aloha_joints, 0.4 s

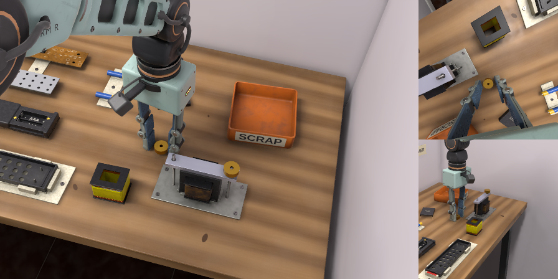R joints 6 41 5 87 -4 53 -1, 584 -31 23, -1 0 -100, 0 100 0, 36. Torso joints 266. Camera 117 -292 727, 57 21 -79, 41 -91 6
[0.109, 0.711, 0.079, 1.524, -0.069, 0.920, -0.012, 0.26, 0.266]

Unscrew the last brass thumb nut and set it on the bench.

[0.111, 0.654, 0.082, 1.499, -0.063, 1.001, -0.017, 0.26, 0.266]
